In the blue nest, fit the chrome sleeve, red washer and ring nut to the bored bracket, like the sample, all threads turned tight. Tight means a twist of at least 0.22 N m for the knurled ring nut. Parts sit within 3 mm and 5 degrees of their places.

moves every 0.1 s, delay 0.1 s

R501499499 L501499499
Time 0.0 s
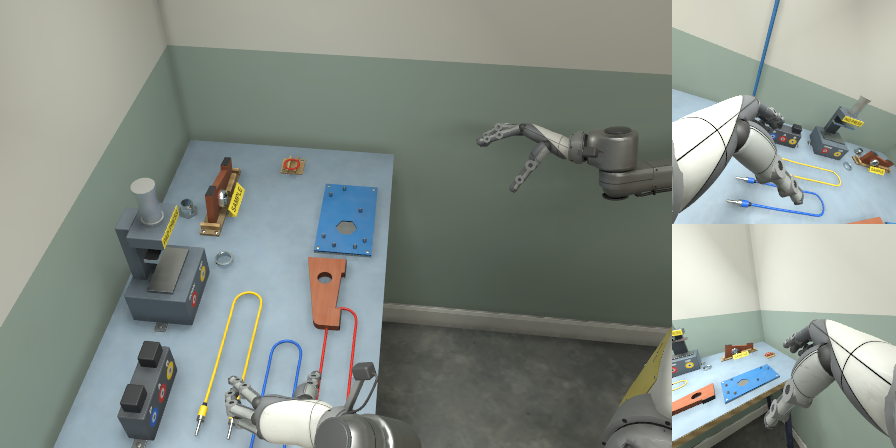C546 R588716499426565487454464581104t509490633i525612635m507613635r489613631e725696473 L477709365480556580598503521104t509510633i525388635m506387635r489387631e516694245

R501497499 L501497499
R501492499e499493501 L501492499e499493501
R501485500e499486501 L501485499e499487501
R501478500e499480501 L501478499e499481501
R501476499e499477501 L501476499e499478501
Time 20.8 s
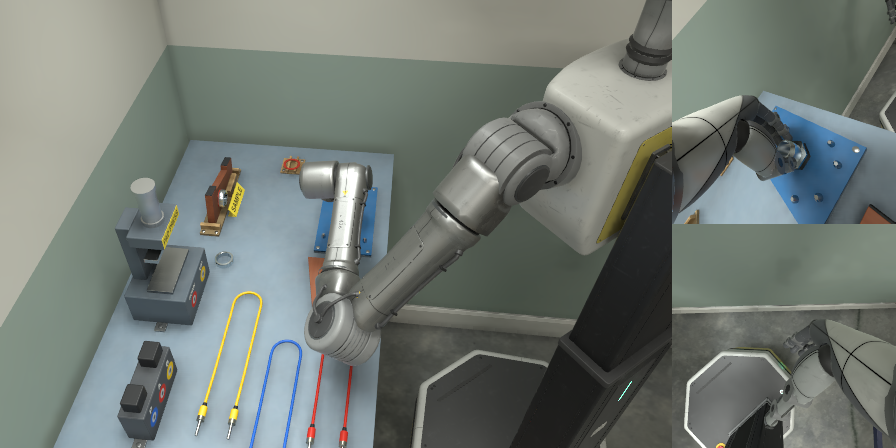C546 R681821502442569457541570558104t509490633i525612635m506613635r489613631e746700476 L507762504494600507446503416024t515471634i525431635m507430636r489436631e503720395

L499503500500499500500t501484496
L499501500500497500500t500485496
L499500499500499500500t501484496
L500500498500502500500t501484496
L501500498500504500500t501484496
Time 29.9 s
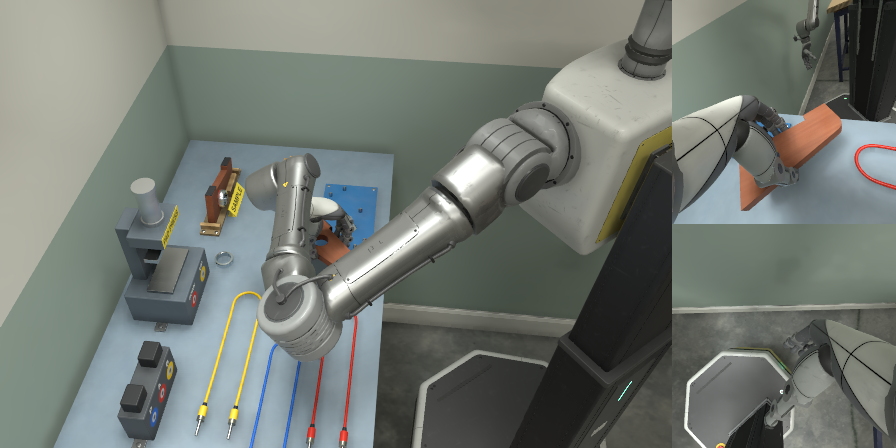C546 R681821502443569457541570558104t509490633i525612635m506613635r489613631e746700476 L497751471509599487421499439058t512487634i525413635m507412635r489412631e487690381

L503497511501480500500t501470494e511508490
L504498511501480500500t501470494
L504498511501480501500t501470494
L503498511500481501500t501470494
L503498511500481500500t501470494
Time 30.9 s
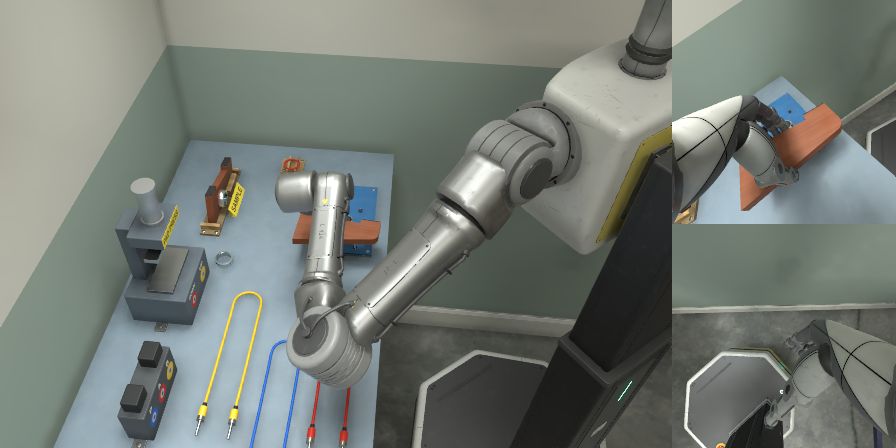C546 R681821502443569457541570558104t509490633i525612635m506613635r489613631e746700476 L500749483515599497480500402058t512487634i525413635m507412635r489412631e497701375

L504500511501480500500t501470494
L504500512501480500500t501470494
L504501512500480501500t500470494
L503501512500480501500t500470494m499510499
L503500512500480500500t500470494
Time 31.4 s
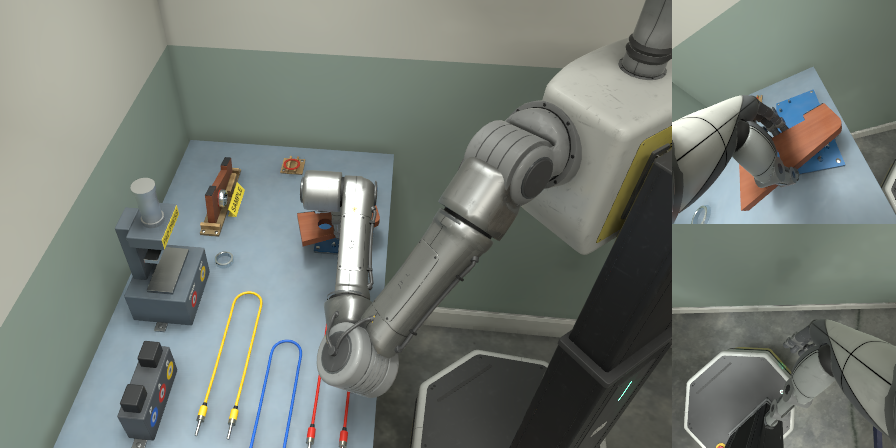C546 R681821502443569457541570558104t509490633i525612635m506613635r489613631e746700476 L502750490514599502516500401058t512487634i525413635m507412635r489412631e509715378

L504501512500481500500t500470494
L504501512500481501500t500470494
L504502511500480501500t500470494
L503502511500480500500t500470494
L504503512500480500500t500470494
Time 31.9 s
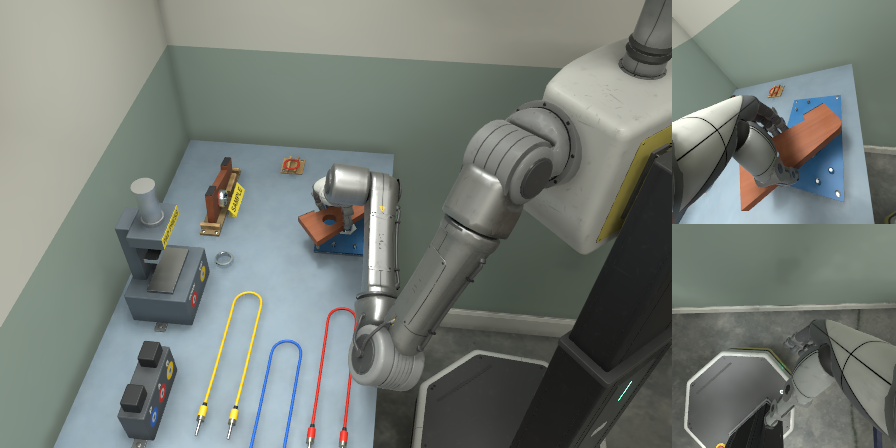C546 R681821502443569457541570558104t509490633i525612635m506613635r489613631e746700476 L503751496513599508550501413058t512487634i525413635m506412636r489412631e521729387

L504503512500480500500t500470494
L504503512499481501500t500470494
L503503512499481501500t500470494
L503502512500480500500t500470494
L503502512500480500500t500470494
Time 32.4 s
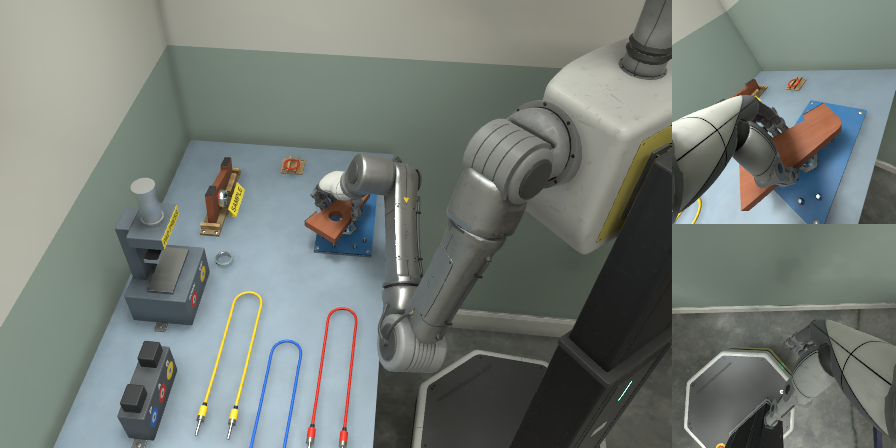C546 R681821502443569457541570558104t509490633i525612635m506613635r489613631e746700476 L505752502509599512577500436058t512487634i525413635m506412636r489412631e534739401

L504503512500480500500t500470494
L504503512500481500500t499470494
L504503511500481500500t499470494
L503502511500481501500t499470494e509504526
L503502510499483501500t499470494e498501521
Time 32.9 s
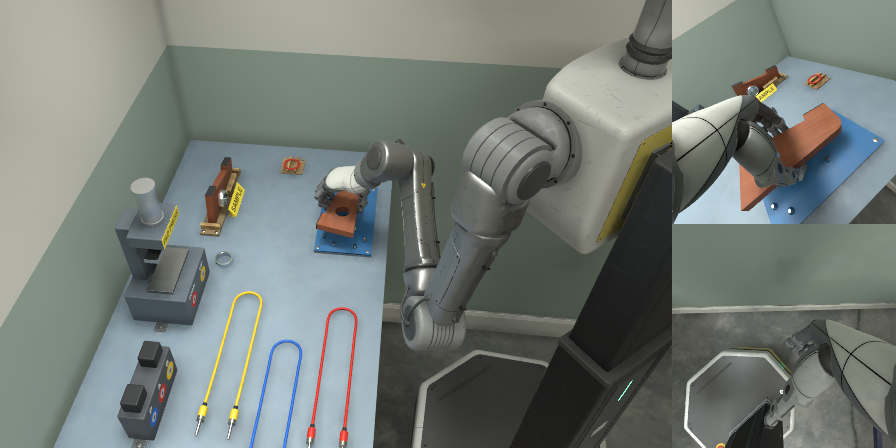C546 R681821502443569457541570558104t509490633i525612635m506613635r489613631e746700476 L506754509505599515594500466058t512487634i525413635m506412636r489412631e546744416

L502502507499487500500t499470494e492499515
L501501505500491500500t499470494e494499510
L500500502500495500500t499470494e496500505
Lt499470494
Lt499470494m500510498
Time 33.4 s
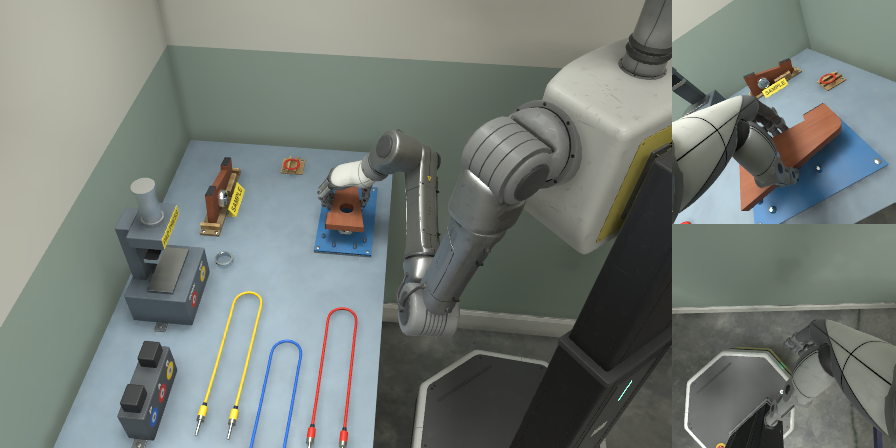C546 R681821502442569456541570558104t509490633i525612635m506613635r489613631e746700476 L507755512501599515599501484058t512487634i525413635m506412636r489412631e545744423

Lt499470494
Lt499470494
Lt499470494
L499500499t499470494
L498500499t499470494
Lt498470494
Lt498470494
Lt498470494
Lt498470494
L500502499t498470494r500504500
L501507499501500499500t498470494
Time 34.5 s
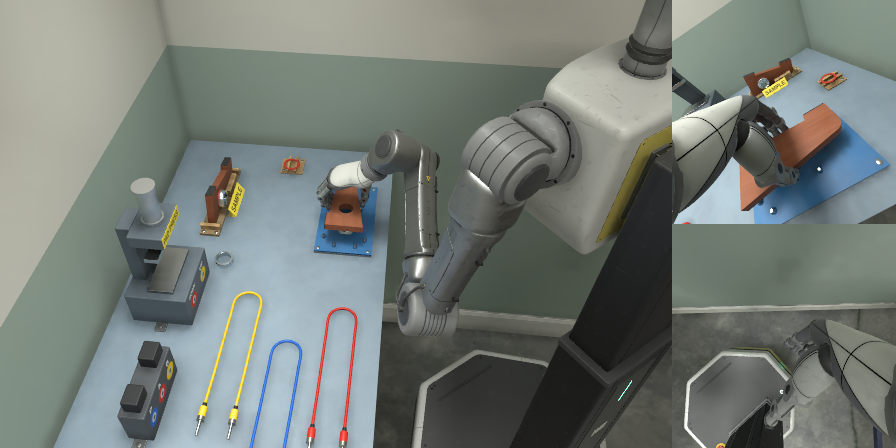C546 R681821502442569457541570558104t509490633i525612635m506613635r489613631e746700476 L507755512502599514599501484058t512487634i525413635m507412636r489412631e544744423

L502512498t498470494
L501513498t498470494
L500512499t498470494
L500512499t498470494
L500512499t498470494
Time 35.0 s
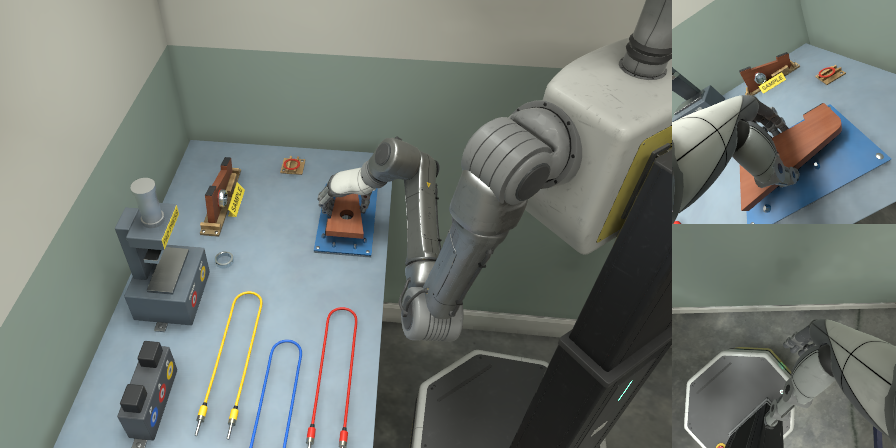C546 R681821502442569457541570558104t509490633i525612635m506613635r489613631e746700476 L507760512503599515599500484058t512487634i525413635m507412636r489412631e546745420

L500510499t498470494
L500508499t498470494
L500508499t498470494
L500506499t498470494
Lt497470494
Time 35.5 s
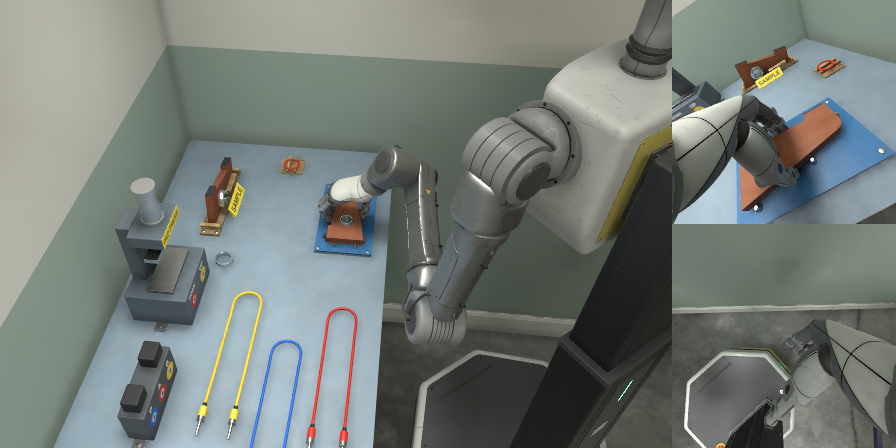C546 R681821502442569457541570558104t509490633i525612635m506613635r489613631e746700476 L507766512502599515599500484058t512487634i525413635m507412636r489412631e548745418

Lt497470494
Lt497470494
Lt497470494
Lt498485498i500508499m500505499r500502500
Lt500500499i500501500m500501500r500501500
Lt500501500i500499500m500499500r500499500
L500498499r500499500
Lt500500501i500499500m500499500r500498500
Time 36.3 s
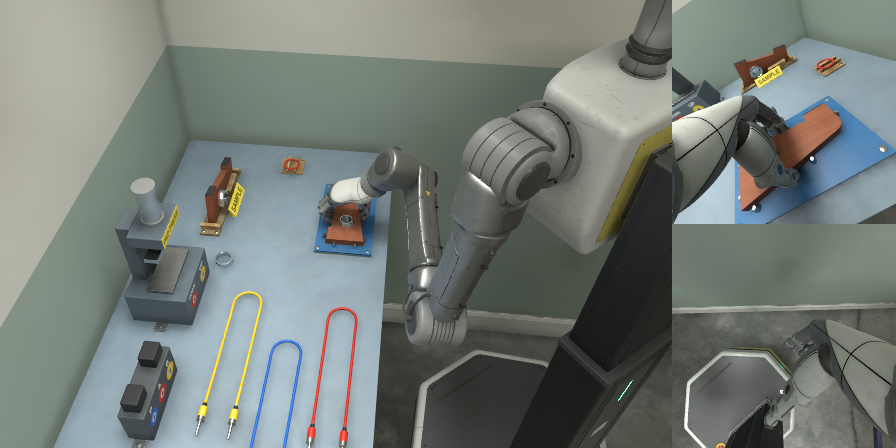C546 R681821502442569457541570558104t509490633i525612635m506613635r489613631e746700476 L507767512502599515599500484061t512489633i525412635m507411636r489411631e548745418

L500496500i500499500m500499500
L499494499t499504500i500495500m500495500r500495500e496499502
L499491499t499507500i500492500m500492500r500492500e495499503
L499487499t499508500i500491500m500491500r500491500e496500504
L500483499i500495500m500495500r500495500e497500507
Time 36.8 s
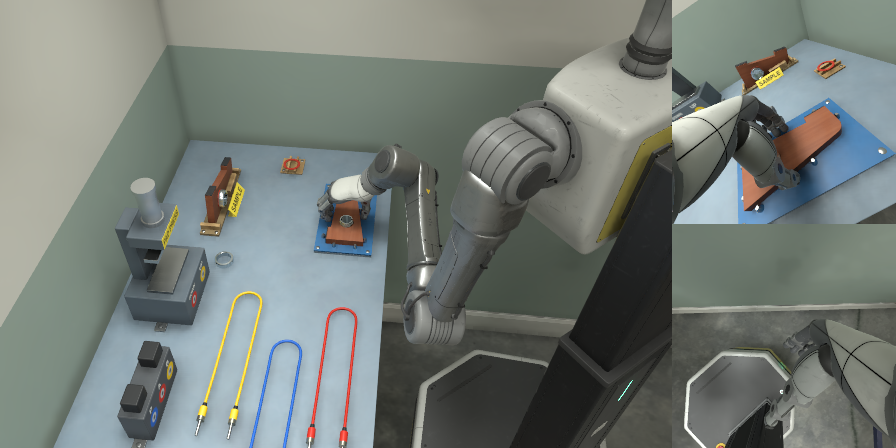C546 R681821502442569457541570558104t509490633i525612635m506613635r489613631e746700476 L507764512503599515599500484070t512492634i525406636m507406636r489406632e547745419

L500482499t500502500e497499507
L500485499e497499507
L499490499
hold
hold
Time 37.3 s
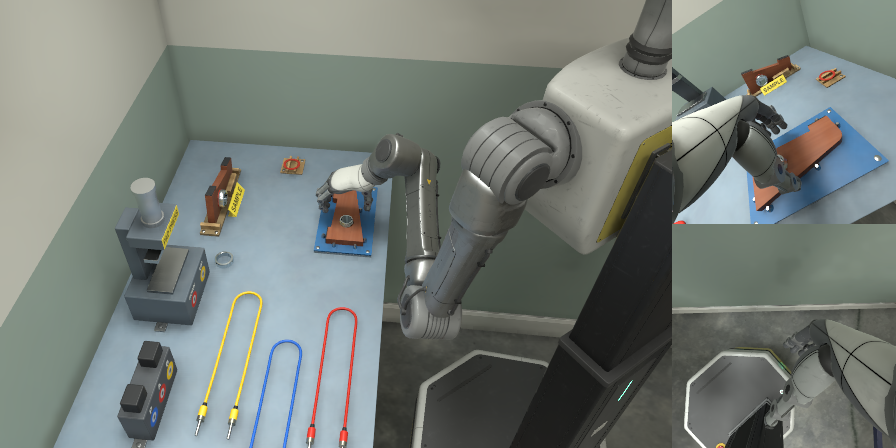C546 R681821502442569457541570558104t509490633i525612635m506613635r489613631e746700476 L507757512502599515599500484080t511497634i525401636m507401636r489401632e545744422

hold
Li499499500m500501499
Lt499503500i497496500m499516495r500508499
Lt499507500i495491500m498538480r499528491
Lt498511499i493489499m499545461r499550468
Lt499510499i494491499m501534452r500546446
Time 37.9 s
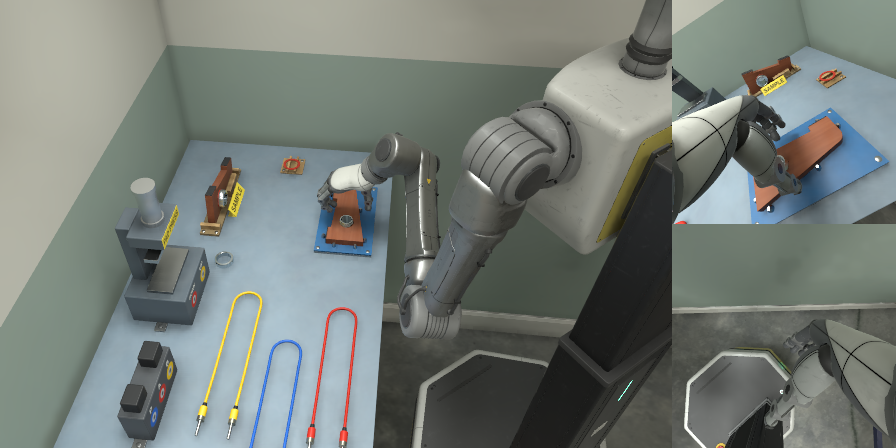C546 R681821502442569457541570558104t509490633i525612635m506613635r489613631e746700476 L507757512502599515599500484075t510502634i521394636m505429624r488420627e545744422

L500499499r501526452
hold
Lm500501495
Lm500500498r500500497
L497497503t501495501i500504501
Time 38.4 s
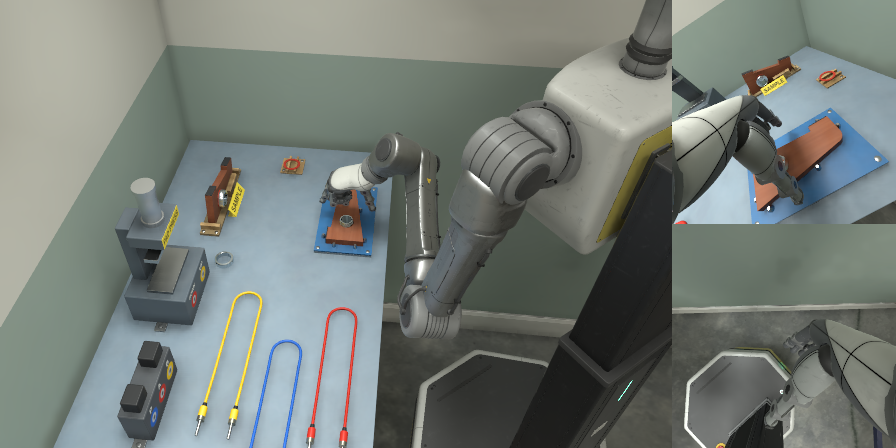C546 R681821502442569457541570558104t509490633i525612635m506613635r489613631e746700476 L507757512502599515599500484073t509510633i517389635m506453581r489457573e545744422

L491493509501499500500t502491501i500507501
L484491517502499499500t502489500i500509500
L476491527503499499500t502489500i500506499e480494524
L470491534504499499500t502490499e471491527
L467492537505499500500t502490496i500504499e471489529
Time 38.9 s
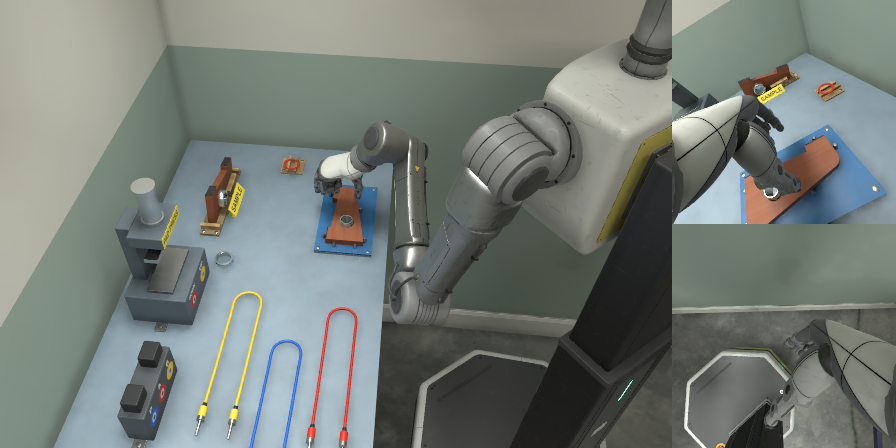C546 R681821502442569457541570558104t509490633i525612635m506613635r489613631e746700476 L500753521503598518599499485053t511497634i517401636m506453580r489457572e541743429

L466494537505499500500t502490492i499507496e477489529
L466496538505499500500t503490490i500510493e481488530
L466498538505498500500t501496495i500510490e482487529
L466500538506498500500t501497496i500504495e483486528
L467501536506499500500i500504495e484486526
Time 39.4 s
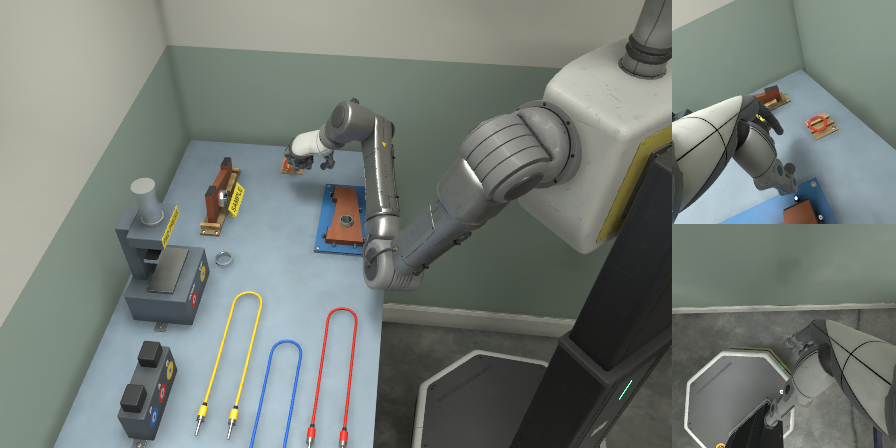C546 R681821502443569456541570558104t509490633i525612635m506613635r489613631e746700476 L485752539504597524599499487034t514483624i517413629m506453580r489457572e529737445

L470502533505499500500t500499501i500502500e486486525
L475502527504499500500t500492502i501510499m500500497r500499497
L482501520503499501500t500501500i500501499m501500500r501500500
L490501511t499499501i500502499
L496500504t500502498i500497498m500500502
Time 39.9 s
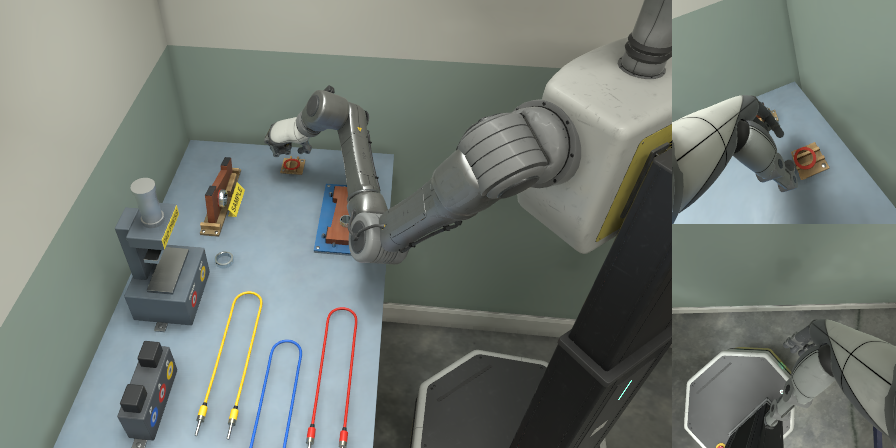C546 R681821502443569456541570558104t509490633i525612635m506613635r489613631e746700476 L470753556504595531599499489027t515480624i517420625m507453579r489457570e522730457

L499500499501500500500t500501498i500498499
L500499498
hold
L500506501
L501517505
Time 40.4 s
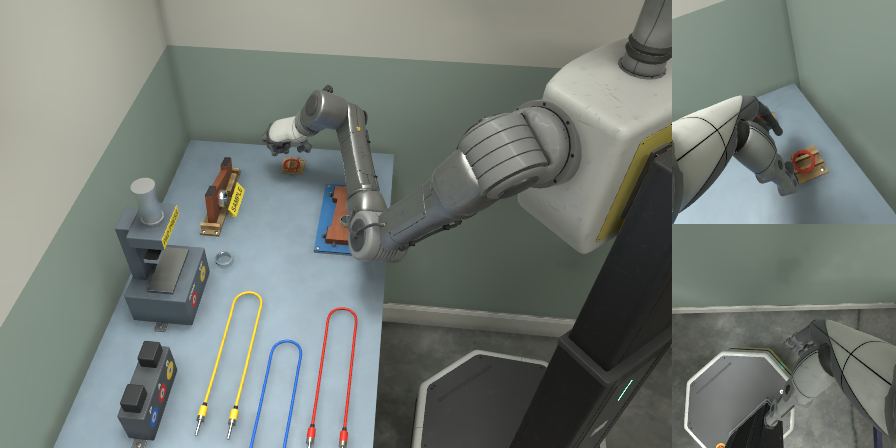C546 R681821502442569457541570558104t509490633i525612635m506613635r489613631e746700476 L470753557504595532599500489030t514481622i517418623m507453580r490457572e522730458

L502526508501500500500
L502530510
L502528509e500499502
L501522507e492497500
L500514503e490496498
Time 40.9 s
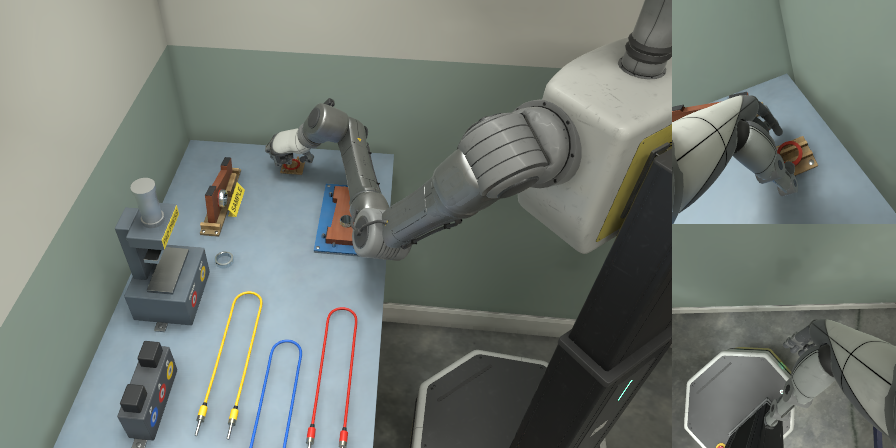C546 R681821502442569456541570558104t509490633i525612635m506613635r489613631e746700476 L471766562504595532599500489030t514482622i517418623m507453580r490457572e524730460

hold
hold
hold
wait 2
L500500499500501500500t500498500i500502500
Lt501495500i500505500
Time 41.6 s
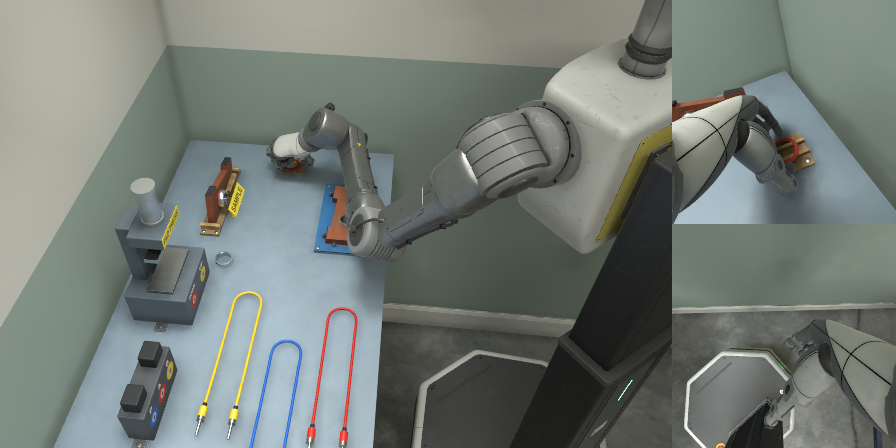C546 R681821502442569456541570558104t509490633i525612635m506613635r489613631e746700476 L471769563504594533599500489030t514482622i517418623m507453580r490457572e521729459

L500500499
Li500505500
Lt500498500i500505500
Lt501496500i501505500
Lt500499500i500502500
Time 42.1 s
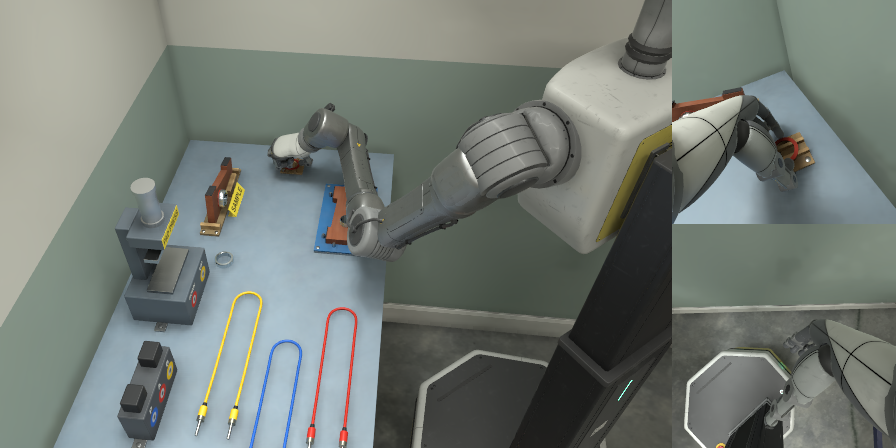C546 R681821502442569456541570558104t509490633i525612635m506613635r489613631e746700476 L471769563504595532599500488022t515477622i517424624m507453580r490457572e521729459

Lt500498499i500503499m500500499r499499499
Lt500495499i500505498m500500496r500500497
Lt500495499i501505498
Lt501494499i501506498m500500496r500500497
Lm500500497r500500497
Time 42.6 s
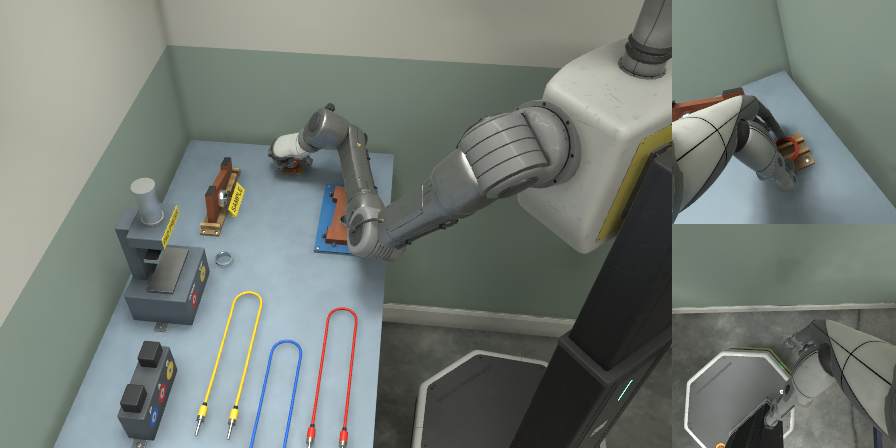C546 R681821502442569456541570558104t509490633i525612635m506613635r489613631e746700476 L471769563504595532599500488022t515477622i517425624m507453577r490457569e521729459

Lm500500497r500500497
L499496499m500500497r500500497
L500488498
L501479496m500500497r500499497
L505473484
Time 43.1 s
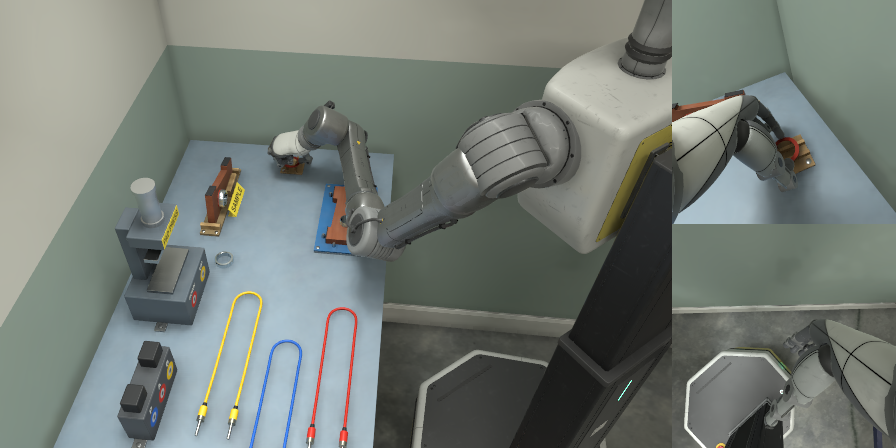C546 R681821502442569456541570558104t509490633i525612635m506613635r489613631e746700476 L471767563504594532599500488022t515477622i517425624m507453573r489457565e521729459

L510472471
L516479457m500499498r500499499
L520489449e508516457
L521496445499500500500e510516452
L521499444e512515451
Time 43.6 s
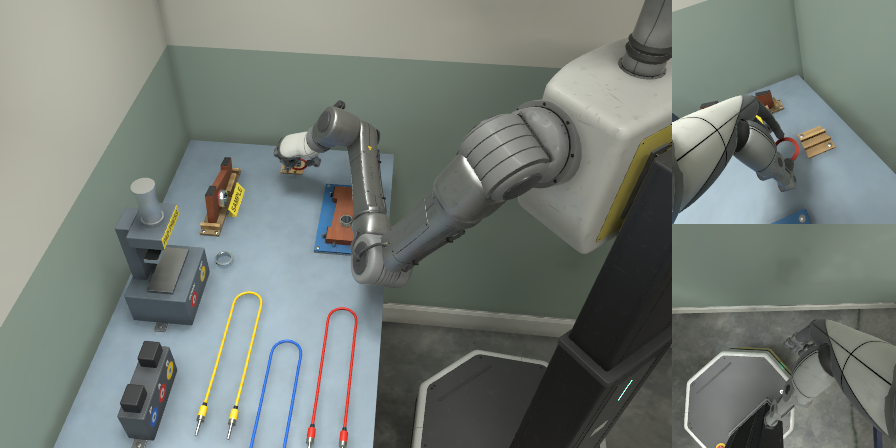C546 R681821502442569456541570558104t509490633i525612635m506613635r489613631e746700476 L477756547504594533599500488023t515477622i517425624m507452569r489455562e523734446

L521501445e516513450
L521503445e517510449
L520504447
L518505451
L514503462
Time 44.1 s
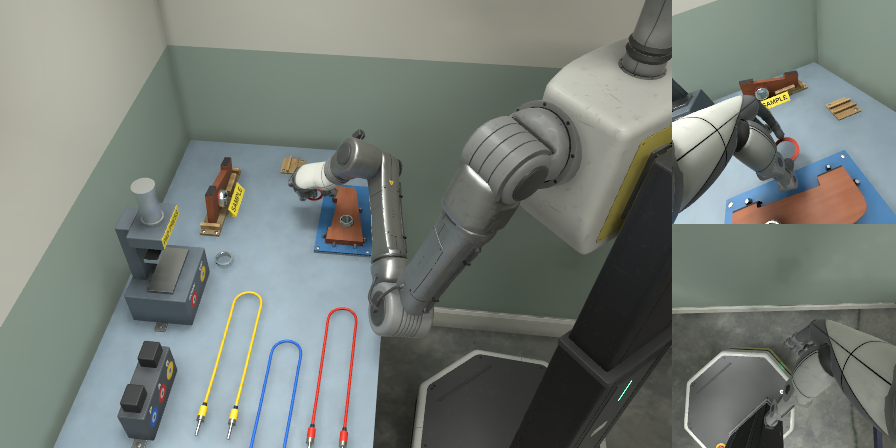C546 R681821502442569457541570558104t509490633i525612635m506613635r489613631e746700476 L488757517503595532599501488023t515477622i517425624m507452569r489455562e531740420

L510503474
L505502487
hold
L500500499
hold
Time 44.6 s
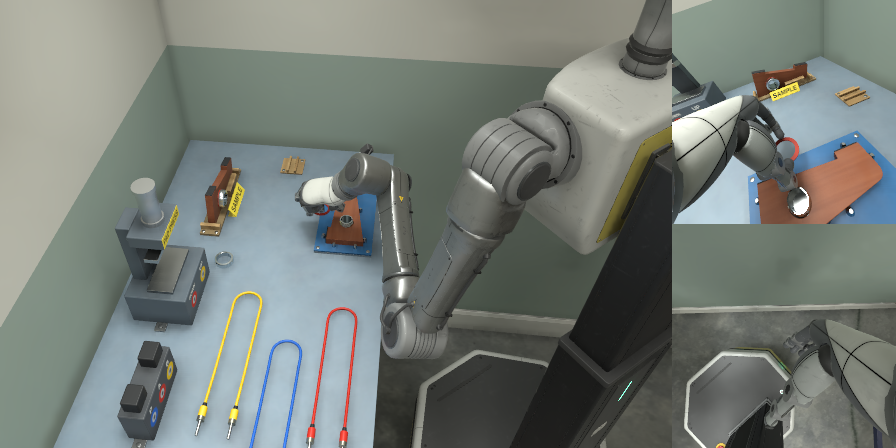C546 R681821502442569457541570558104t509490633i525612635m506613635r489613631e746700476 L491758508504595532599500488023t515477622i517425624m507452569r489455562e536741409

L502500499
L511501497e504501495
L523502494
L532504491
L536506491
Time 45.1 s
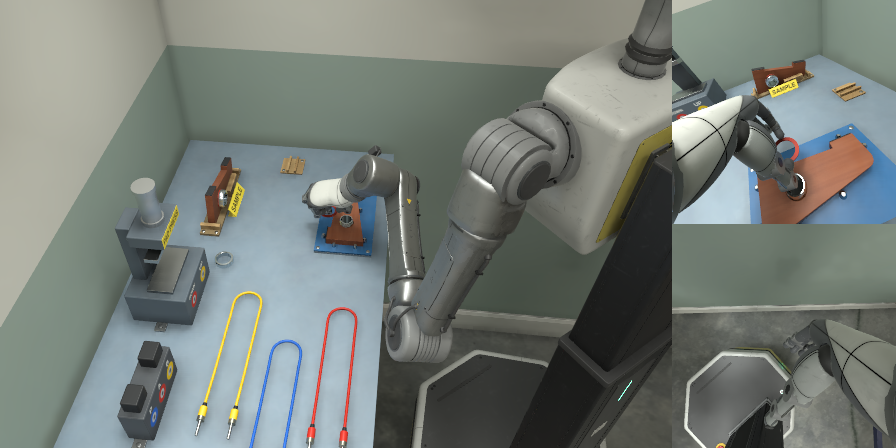C546 R681821502443569457541570558104t509490633i525612635m506613635r489613631e746700476 L497758507504595532599500488023t515477622i517425624m507452569r489455562e538742407

L526508493
L514511496
L504509498
L500505499
L498502499
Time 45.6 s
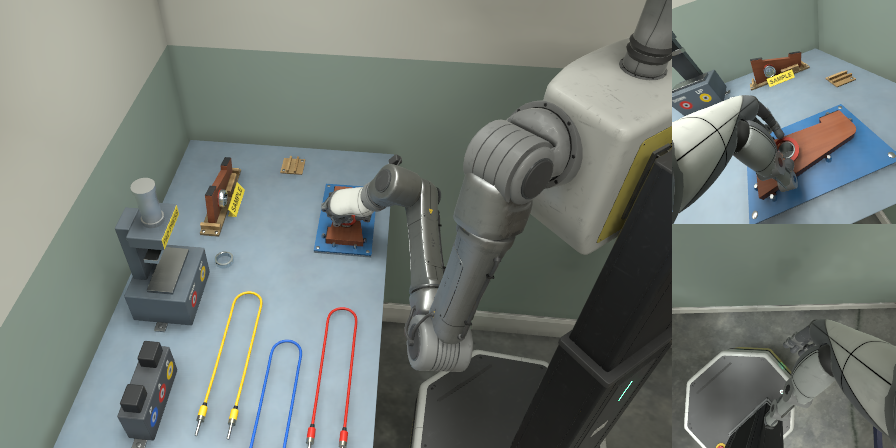C546 R681821502442569457541570558104t509490633i525612635m506613635r489613631e746700476 L507763505503595532599500488023t515477622i517425624m507452569r489455562e547743403

L498501500
L499501501
L501501501
hold
L501501498
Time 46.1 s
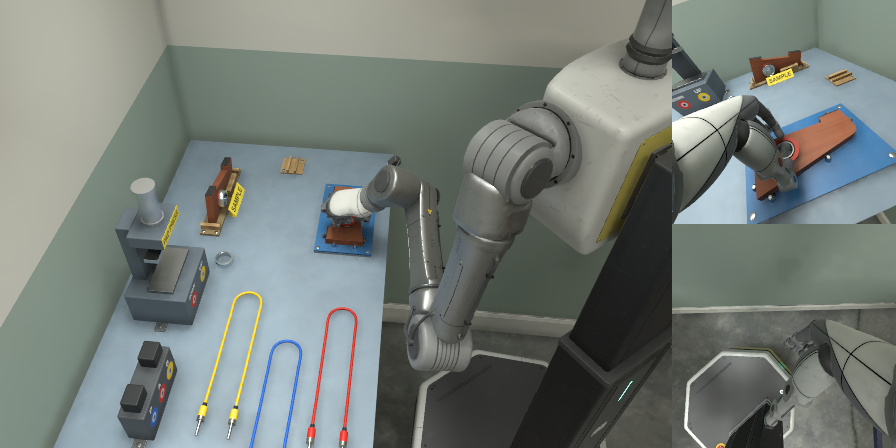C546 R681821502442569457541570558104t509490633i525612635m506613635r489613631e746700476 L507763505504595532599500488023t515477622i517425624m507452569r489455562e547743403

L500502498
L499503499
L499503500
L499503499
L500502499
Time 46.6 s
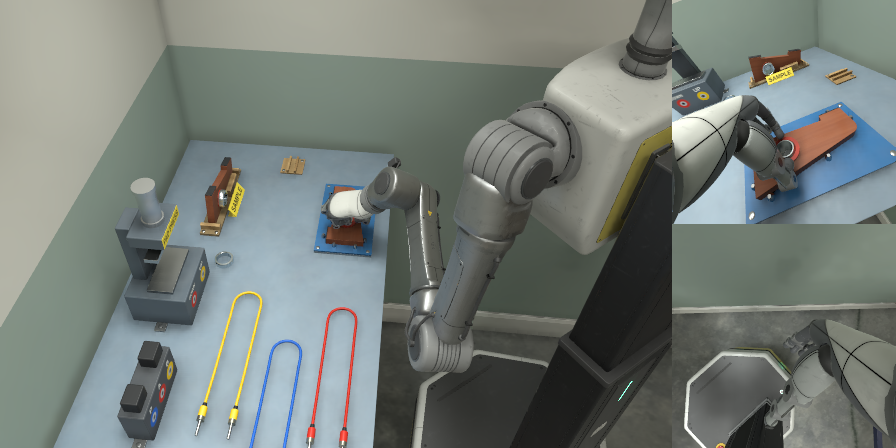C546 R681821502442569457541570558104t509490633i525612635m506613635r489613631e746700476 L507765505504595532599500488022t515477622i517425624m507452569r489455562e548743403

L500501499
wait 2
Lt500497499i500503499
L500499499t500499500i500501500e496499499
Lt500501500i500499500
L499499500
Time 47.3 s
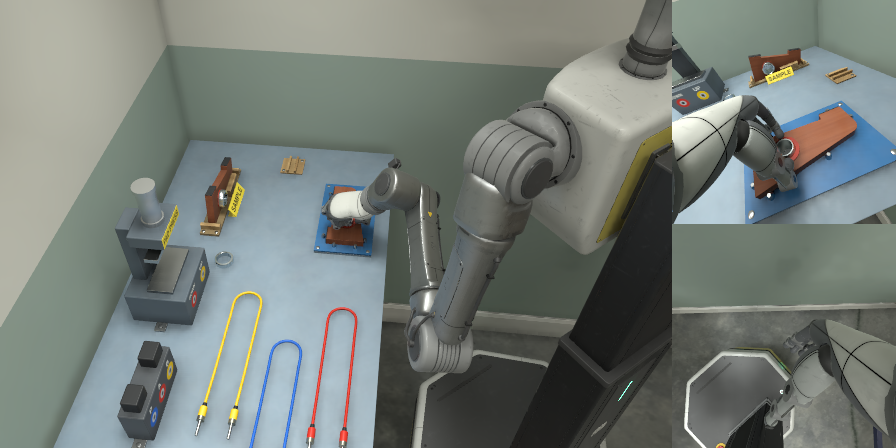C546 R681821502442569457541570558104t509490633i525612635m506613635r489613631e746700476 L507765505504595532599500488022t515477622i517425624m507452569r489455562e547743403

L499499500t500502500i500498500
Lt499504500i499495500m500501504r500501503
L500498499t499505501i499494500m500500506r500501506
L500496499t499503500m500501508r500501506
L499493499m500500506r500501505
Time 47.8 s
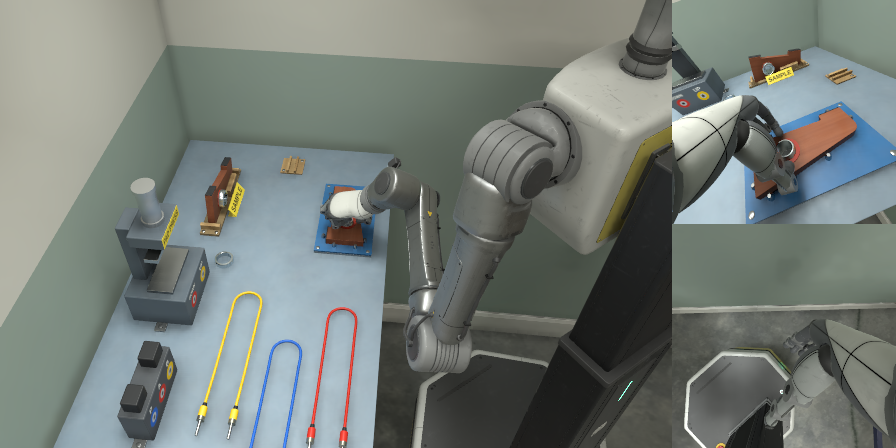C546 R681821502442569457541570558104t509490633i525612635m506613635r489613631e746700476 L507764505504595532599500488029t514481623i516419624m507452574r490456566e547743403

L499489499m500500505r500500503
L500485500m500500503r500500502
L500482500r500500502
L500483500
L499487499
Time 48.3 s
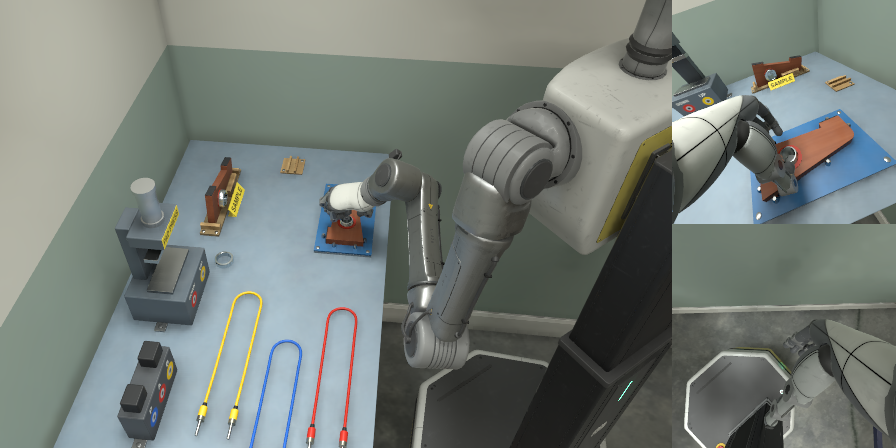C546 R681821502442569457541570558104t509490633i525612635m506613635r489613631e746700476 L507758505504595532599500488030t514481622i516418624m507453580r490457571e546743405

L499493499
hold
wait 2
Lt499502503i500496504m500500505r500500501
Lt498509509i502486510m499497522r499502514
Lt496520511i503477511m498474545r498492539
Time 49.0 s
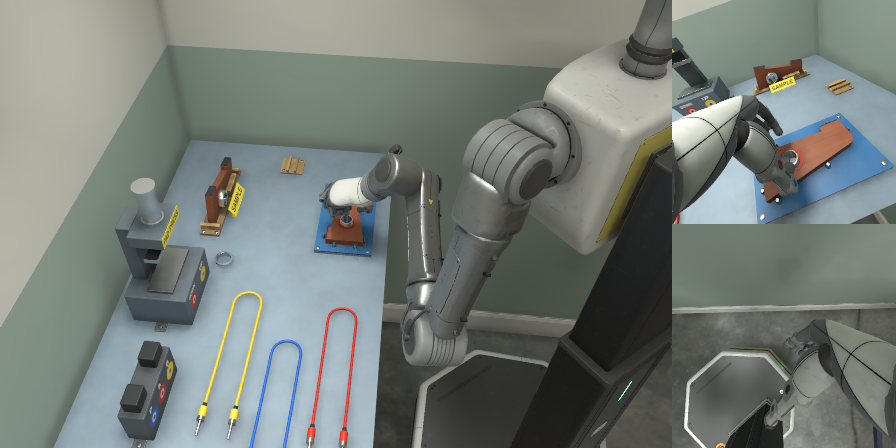C546 R681821502442569457541570558104t509490633i525612635m506613635r489613631e746700476 L507755505504595532599500488033t514483624i516415626m507453583r490457572e545743406

Lt496523507i507476506m499450547r498452557
L500499499t497519502i506486501m501440531r498433544
Li505494499r499442520
Lm501479501r502476501
Lr502489498
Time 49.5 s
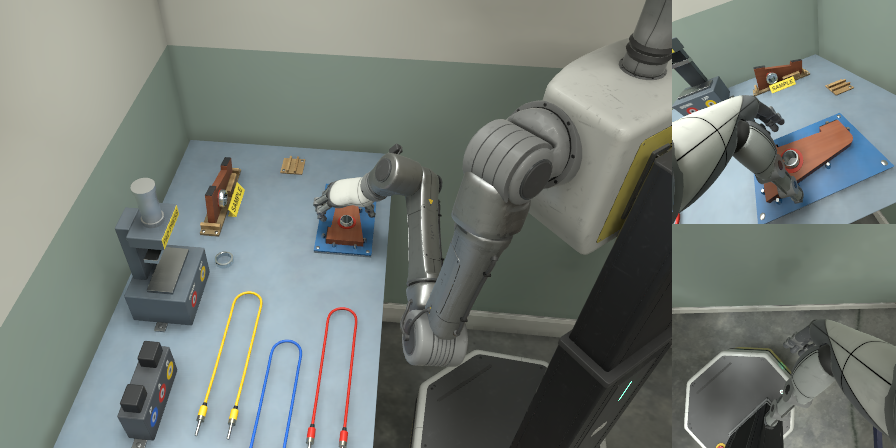C546 R681821502442569457541570558104t509490633i525612635m506613635r489613631e746700476 L507755505504595532599500488101t509509633i523389635m506394636r487398633e545743406

L498500499500501500500t500497501i501504501m500503500r502499499
L489498496499504500500t501494501i501508501m500508500r500502499e486496494
L478495492497507500500t502490501i500511501m500511500r500509500e474492490
L464492488496511501500t502490500i500511500m500511500r500510500e462486484
L454492485495515501500t501492499i500511500m500511500r500511500e454480479
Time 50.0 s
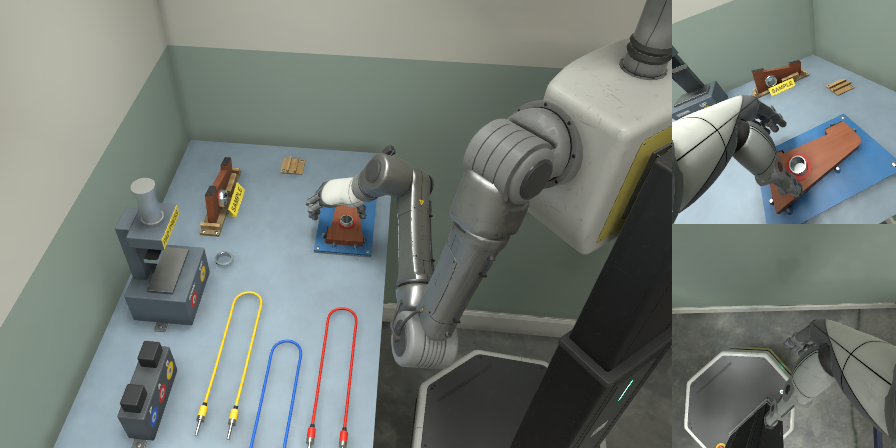C546 R681821502442569457541570558104t509490633i525612635m506613635r489613631e746700476 L503754503505595530599500483091t510503634i525396636m506396635r489394631e540742404

L449492482494517502500t501492500i500511500m500511500r500511500e450474475
L448492482494517503500t501491500i500511500m500511500r500511500
L448492482494517503500t502490500i500504500m500505500r500505500
L448494482494517503500t501492500i500504500m500504500r500505500
L447496482494517504500t500498500i500503500
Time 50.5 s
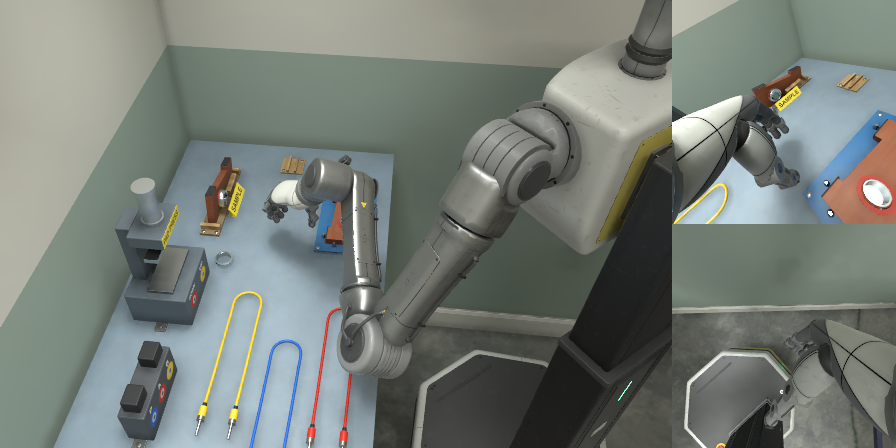C546 R681821502442569457541570558104t509490633i525612635m506613635r489613631e746700476 L478751495509598517590500456061t512489634i525412636m506412635r489411631e516729393

L448499482495518504500i500501500r500501500
L448501481495518505500t500501500r500501500
L449502481495517505500t500495500i500502500m500501500
L452503483496516505500t500499500i500501500
L456503484497514505500t500498500
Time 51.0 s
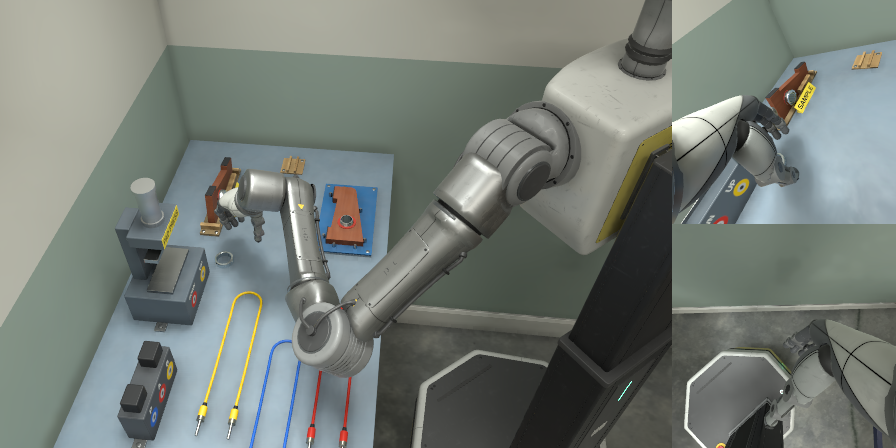C546 R681821502442569457541570558104t509490633i525612635m506613635r489613631e746700476 L451751486505600505571500430056t513486634i525413636m506414635r489413631e499710384

L466503487497511504500i500499500
L478501491498508503500
L490500496
hold
L501500499
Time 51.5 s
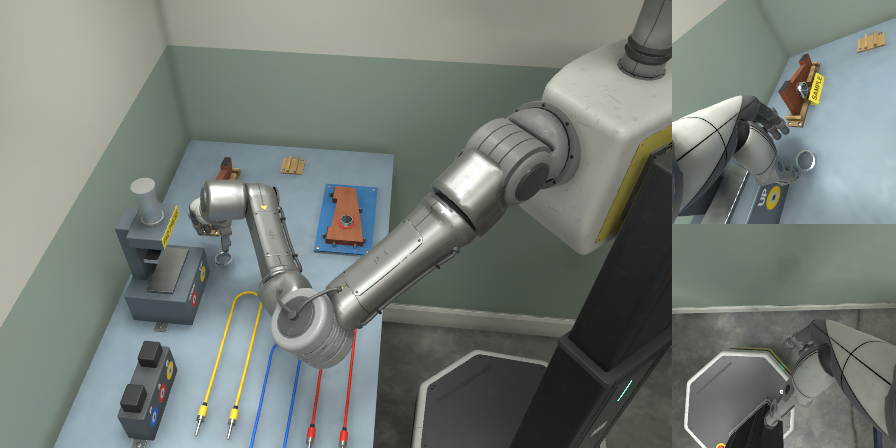C546 R681821502443569457541570558104t509490633i525612635m506613635r489613631e746700476 L435752480501600500558500418054t513484634i525414636m506414635r489413631e491699382

hold
hold
hold
L502499500
L502499501
L502499501
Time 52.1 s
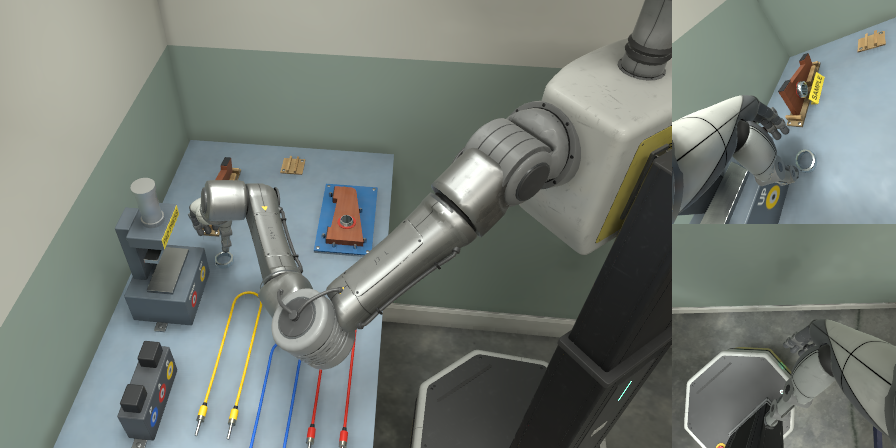C546 R681821502443569457541570558104t509490633i525612635m506613635r489613631e746700476 L435752480500600500558500418054t513484634i525414636m506414635r489413631e492700382

hold
hold
L501511499
L502524499
L502532499
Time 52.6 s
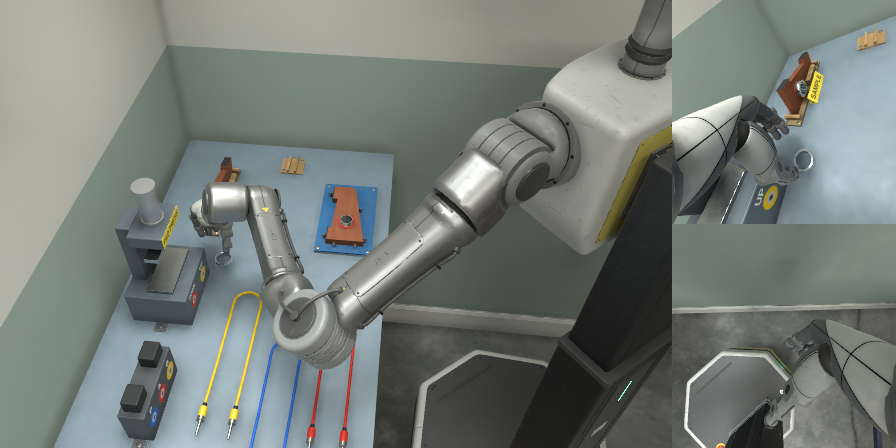C546 R681821502443569457541570558104t509490633i525612635m506613635r489613631e746700476 L436755480501600500558500418054t513484634i525414636m506414635r489413631e492701382

L501532499
L501527499
L501519500
L500509500
hold
